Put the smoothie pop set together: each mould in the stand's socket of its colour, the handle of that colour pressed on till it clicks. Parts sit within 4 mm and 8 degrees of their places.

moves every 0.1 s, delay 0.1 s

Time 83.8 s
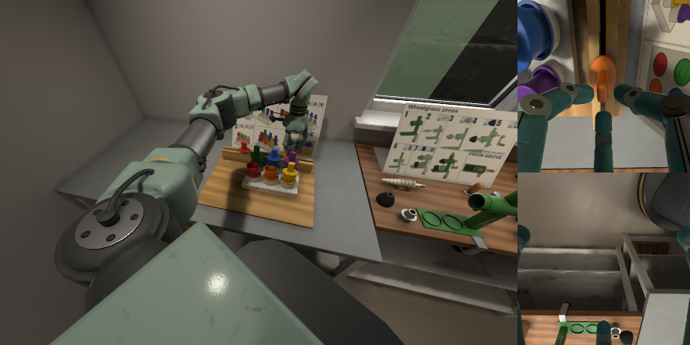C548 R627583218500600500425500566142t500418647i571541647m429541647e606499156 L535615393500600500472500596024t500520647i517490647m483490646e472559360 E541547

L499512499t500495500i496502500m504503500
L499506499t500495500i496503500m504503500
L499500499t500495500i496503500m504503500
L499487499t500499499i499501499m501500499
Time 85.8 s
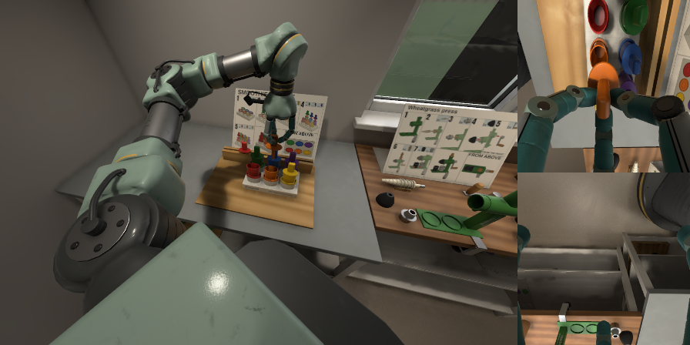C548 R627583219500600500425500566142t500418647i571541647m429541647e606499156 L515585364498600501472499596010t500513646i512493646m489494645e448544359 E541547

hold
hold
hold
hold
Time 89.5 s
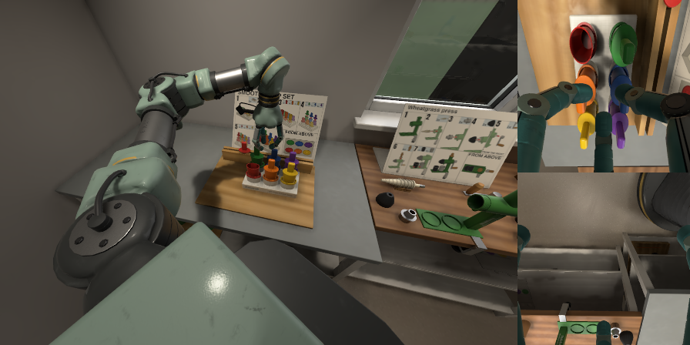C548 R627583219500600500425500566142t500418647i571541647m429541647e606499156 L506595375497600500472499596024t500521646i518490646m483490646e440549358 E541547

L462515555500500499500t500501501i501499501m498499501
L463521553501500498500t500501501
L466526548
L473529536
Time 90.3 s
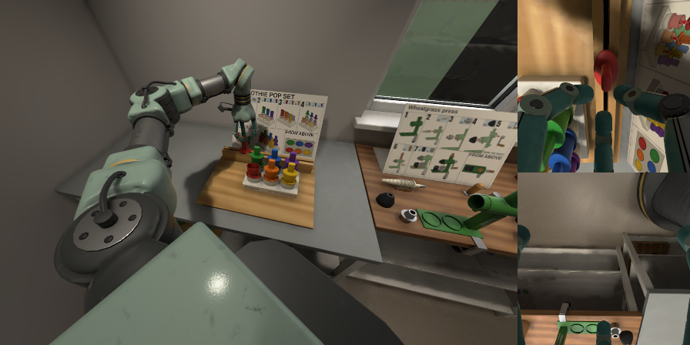C548 R627583218500600500425500566142t500418647i571541647m429541647e606499156 L486609404500600500472500596023t500520647i517490646m483490647e434554356 E541547

hold
hold
L499507501
L498516502
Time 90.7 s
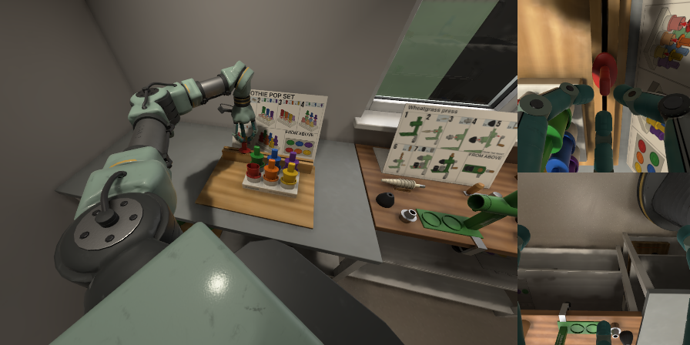C548 R627583219500600500425500566142t500418647i571541647m429541647e606499156 L486610404499600500472500596023t500520647i517490646m483490647e434554356 E541547

L499522502
L499522501t500495500i497502500m503502500
L500517500i496503500m504503500
L499512499t500495500m504503500
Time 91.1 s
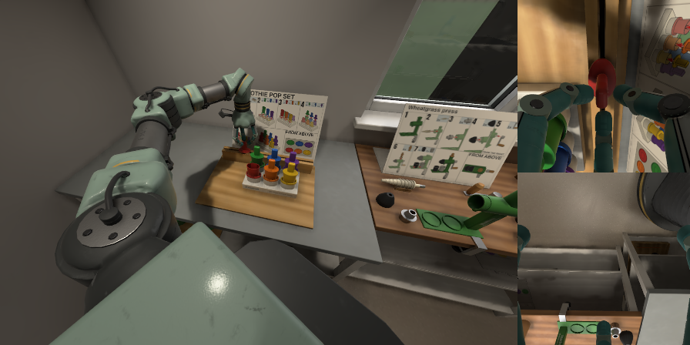C548 R627583219500600500425500566142t500418647i571541647m429541647e606499156 L486617405499600500472500596022t500519647i516490647m483490647e435557356 E541547

L499506498t500495500i496503500m505503500
L499500498t500497500i500501500m505502500
L499488499t500497498i496503498m504502498
L499474499t500492495i489506494m510505494
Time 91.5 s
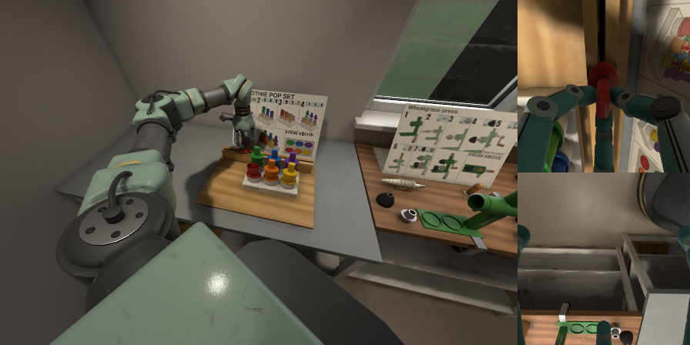C548 R627583219500600500425500566142t500418647i571541647m429541647e606499156 L486620405499600500472500596013t500514648i514492647m487493647e435559356 E541547

L500455499t500487493i483510490m514509490
L500442498i483509490m514508491
L501434494
L503433489
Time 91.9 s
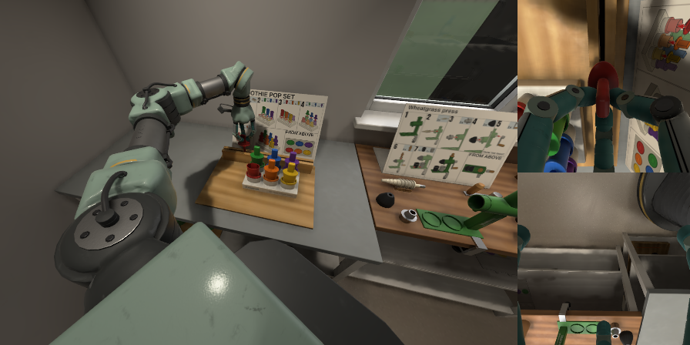C548 R627583218500600500425500566142t500418647i571541647m429541647e606499156 L486605405500600500472499596010t500512646i512493646m489494646e434551356 E541547

L506436479i485510490
L509443468
L513457455500500501500
L515471445
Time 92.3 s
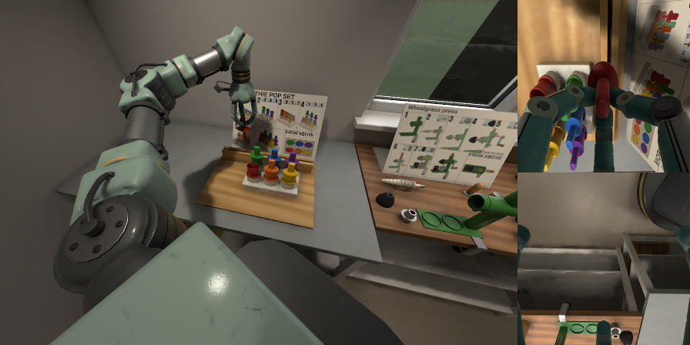C548 R627583219500600500425500566142t500418647i571541647m429541647e606499156 L488585398500600501472499596010t500512646i512493646m489494646e433542355 E541547

L517487438
L518498436499500501500
L517510441
L514520450499500501500
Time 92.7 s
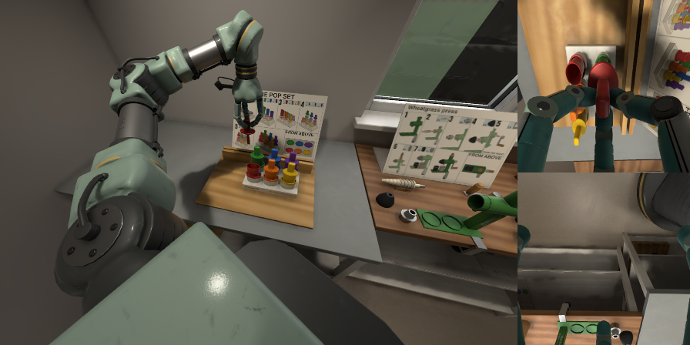C548 R627583219500600500425500566142t500418647i571541647m429541647e606499156 L494580378498600501472498596010t500512646i512493646m489494646e431542355 E541547

L509527466
L504528481
L501520492
hold
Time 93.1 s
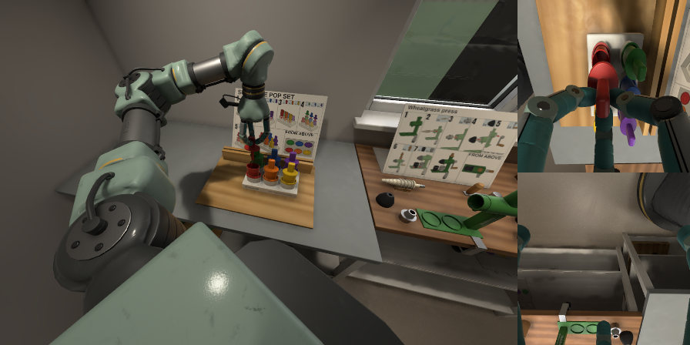C548 R627583219500600500425500566142t500418647i571541647m429541647e606499156 L497589367497600501472498596010t500512646i512493646m489494646e431548355 E541547

hold
hold
L500499499
hold
L500504499t500481489i476516482m522512484
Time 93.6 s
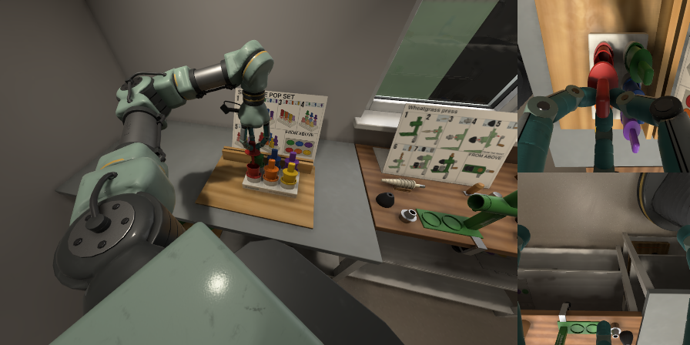C548 R627583219500600500425500566142t500418647i571541647m429541647e606499156 L497591367498600500472499596010t500512646i512493646m489494646e431548355 E541547

L500512499500500502500t500473481i467521470m532517472
L500522498t500472481i467521469
L500530498500500502500
L500532499i467522469
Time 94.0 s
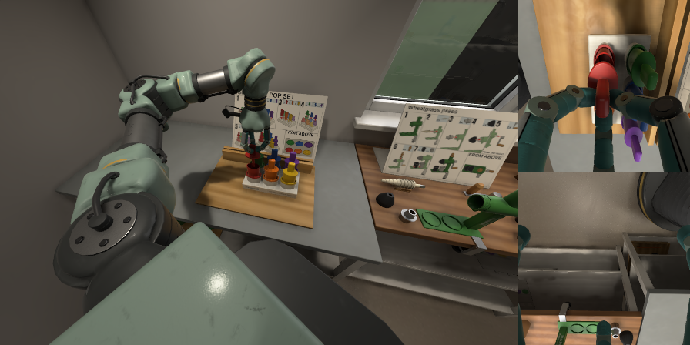C548 R627583219500600500425500566142t500418647i571541647m429541647e606499156 L497596367496600500472499596008t500511645i512493645m491495645e431550355 E541547

L499529499
L499523499
L499517499
L500513499
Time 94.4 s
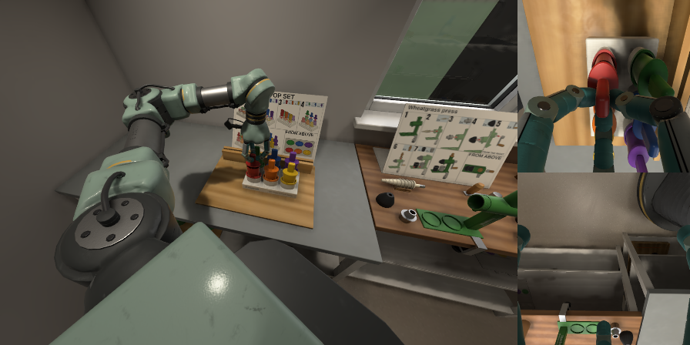C548 R627583219500600500425500566142t500418647i571541647m429541647e606499156 L497606367495600500472498596008t500511645i512493645m491495645e431555355 E541547

L500511499
L500510499
L499512499
L498513499
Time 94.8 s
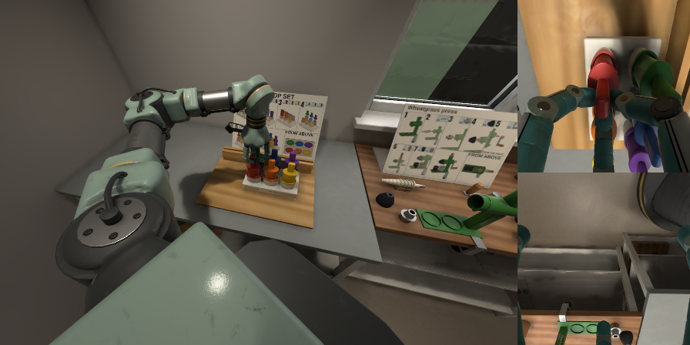C548 R627584219500600500425500566142t500418647i571541647m429541647e606499157 L498608367496600501472498596007t500511645i511493645m491495644e431556356 E541547

Lt500473481i467520470m531518472
L498512500
hold
hold
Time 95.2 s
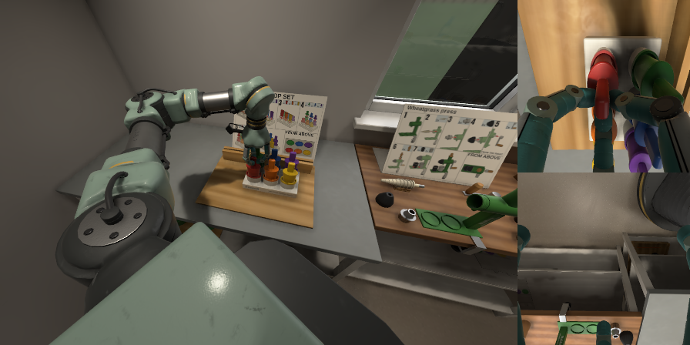C548 R627584219500600500425500566142t500418647i571541647m429541647e607499157 L498609368496600501472498596007t500511645i512493645m491495644e431557356 E541547

hold
L497505499t500486492i481511488m517510488
L496500500t500501500i499500500m500500501
L496499500t500501500i501500500m499499500
Lt500502500i502499500m498498500
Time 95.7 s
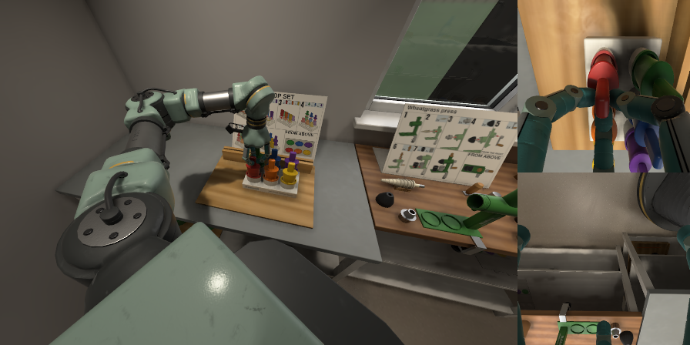C548 R627584219500600500425500566142t500418647i571541647m429541647e606499157 L497608367495600501472498596010t500513645i513492645m491494644e431556355 E541547

Lt500503500i502499500m497498500
L498498498t500506500i504498500m494497501
Lt500507501i506498501m493497502
L500495499i504499501m494497502
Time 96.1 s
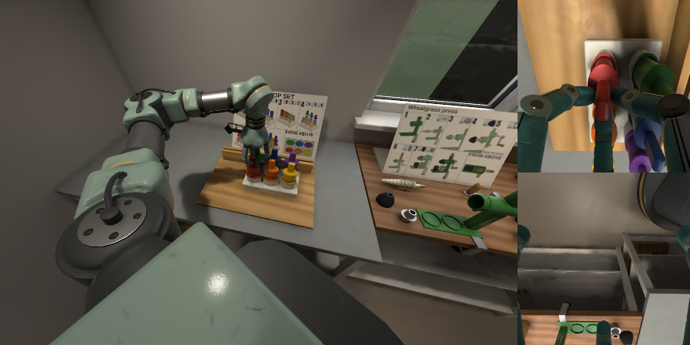C548 R627583219500600500425500566142t500418647i571541647m429541647e606499156 L497608367495600500472498596021t500519645i517490646m485491645e430556355 E541547

L500486499
L500474499t500505501i504498501m494497501
L498459496t500512501i510494501m489494501
L495448491m490494500
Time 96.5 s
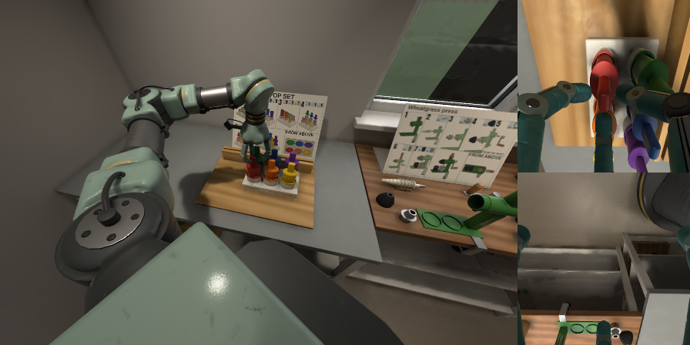C548 R627583219500600500425500566142t500418647i571541647m429541647e606499156 L497604367496600500472498596031t500524646i520488647m480489646e430555355 E541547

L488446481t500507500i506496500
L482451470
L476461459
L473471454
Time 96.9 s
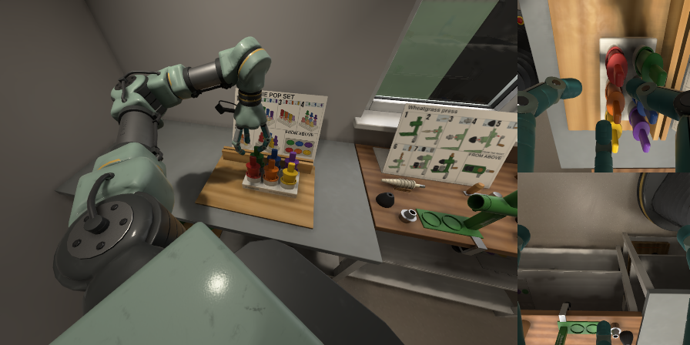C548 R627583219500600500425500566142t500418647i571541647m429541647e606499156 L492585358496600501472498596050t500533647i528484647m472484646e427546353 E541547

L475482457
L479489465
L486495478
hold
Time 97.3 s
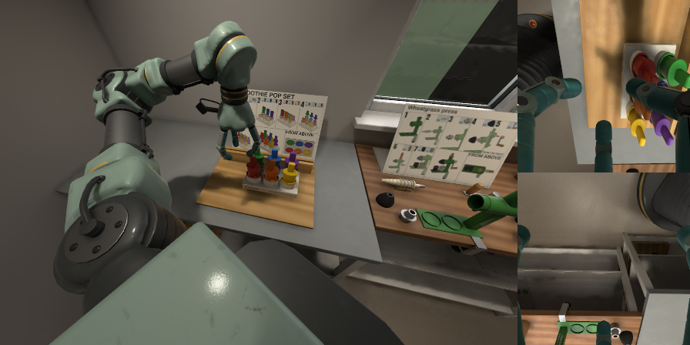C548 R627583219500600500425500566142t500418647i571541647m429541647e606499156 L485580347496600501472498596050t500533647i528483647m471483646e422545351 E541547

hold
hold
hold
hold
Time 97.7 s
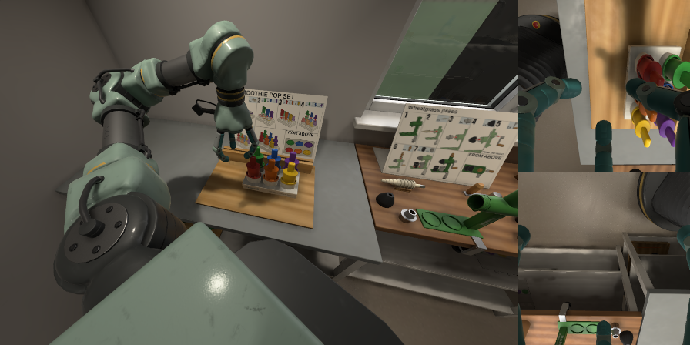C548 R627583219500600500425500566142t500418647i571541647m429541647e606499156 L484580345496600500472498596050t500533647i528483647m471483646e421545350 E541547

hold
hold
hold
hold
